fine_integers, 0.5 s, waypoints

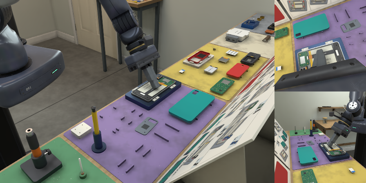R 509 176 39, 54 -18 -82, -32 -95 0, 0. Base. Camera 713 -456 449, -33 77 -55, 92 38 -1
50944,17578,3944,28709,-4698,8964,0,0,0,0

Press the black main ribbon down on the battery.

51156,16411,4558,28848,-4664,8794,4000,-5,-16,0
